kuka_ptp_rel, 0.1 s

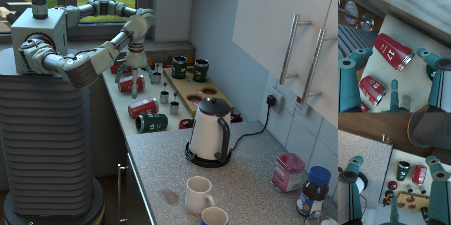R joints 106 55 -82 108 -125 136 95, 439 -299 1124, 0 0 -100, 0 100 0, 142, tips 0 -82 147, 71 41 147, -71 41 147. L joints 88 64 -92 90 -124 134 51, 392 415 958, -43 -9 -90, 25 94 -22, 108, tips 0 62 146, 54 -31 147, -54 -31 147. Torso joints 380. Base. Camera 458 -1685 1827, 8 86 -51, 100 -5 6

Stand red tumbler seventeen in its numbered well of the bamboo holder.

L: PTP_REL {A1 -1.80, A2 0.48, A3 0.63, A4 1.07, A5 0.44, A6 -1.80, A7 1.53}
L: GRIP(108.5)
